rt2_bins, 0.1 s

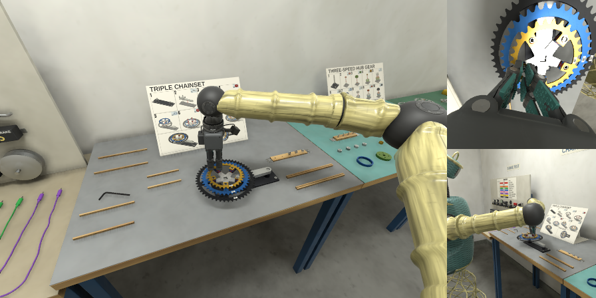R 657 65 936, 1 -1 -100, -100 -8 0, 8. Base. Camera 137 5 1383, 81 5 -59, 6 -100 0

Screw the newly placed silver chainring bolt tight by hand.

0 130 128 128 128 128 88 255 128 128 128
